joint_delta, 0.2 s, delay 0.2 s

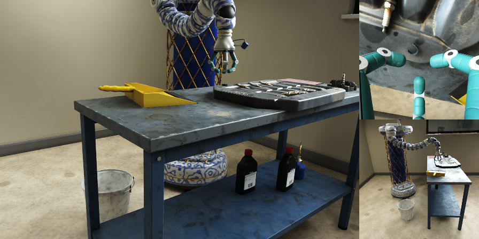R joints -41 26 10 10 5 -39 79, 841 201 890, 4 3 -100, 59 -81 0, 38, tips 0 -29 133, 22 13 133, -22 13 133. Torso joints 464. Camera 2146 177 1031, -96 -12 -26, -13 99 3

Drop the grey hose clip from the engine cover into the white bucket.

R458497527494514509494499t500503500i500500500m500500500
